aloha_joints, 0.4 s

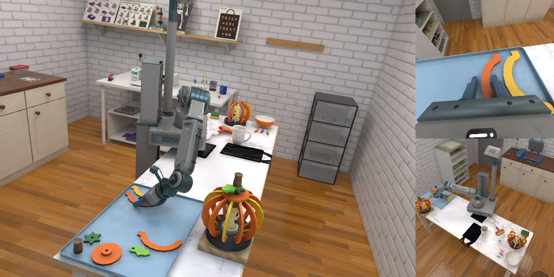R joints 81 71 -12 70 -38 67 -44, -77 -568 19, -73 25 -64, 33 95 0, 33. Torso joints 566. Base. Camera 138 -1582 738, 3 92 -38, 99 2 11
[1.416, 1.242, -0.203, 1.216, -0.663, 1.170, -0.767, 0.30, 0.566, 0.000, 0.000, 0.000]

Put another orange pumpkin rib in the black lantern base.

[1.415, 1.241, -0.203, 1.219, -0.662, 1.169, -0.766, 0.00, 0.566, 0.000, 0.000, 0.000]
